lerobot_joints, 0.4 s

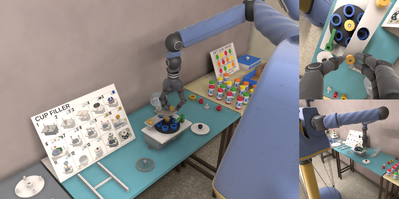R joints 100 43 -112 114 -74 0 136, 681 -236 172, 0 -1 -100, 92 40 -1, 31, tips 0 -27 176, 15 27 178, -15 26 178. Torso joints 793. Base. Camera -128 696 961, 62 -59 -52, -69 -72 -1
{"j1.pos": 99.9, "j2.pos": 43.4, "j3.pos": -112.4, "j4.pos": 114.2, "j5.pos": -73.5, "j6.pos": 0.0, "j7.pos": 136.0, "grip.pos": 21, "thumb_x.pos": 0.0, "thumb_y.pos": -27.3, "thumb_z.pos": 176.2, "index_x.pos": 15.2, "index_y.pos": 26.7, "index_z.pos": 177.5, "middle_x.pos": -15.2, "middle_y.pos": 26.4, "middle_z.pos": 177.8, "t1.pos": 792.8, "forward.pos": 0.0, "left.pos": 0.0, "turn_left.pos": 0.0}

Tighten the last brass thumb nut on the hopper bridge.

{"j1.pos": 101.9, "j2.pos": 43.0, "j3.pos": -115.4, "j4.pos": 114.3, "j5.pos": -71.2, "j6.pos": 0.5, "j7.pos": 91.8, "grip.pos": 21, "thumb_x.pos": 0.0, "thumb_y.pos": -27.4, "thumb_z.pos": 176.1, "index_x.pos": 15.2, "index_y.pos": 26.5, "index_z.pos": 177.6, "middle_x.pos": -15.2, "middle_y.pos": 27.2, "middle_z.pos": 177.8, "t1.pos": 793.8, "forward.pos": 0.0, "left.pos": 0.0, "turn_left.pos": 0.0}
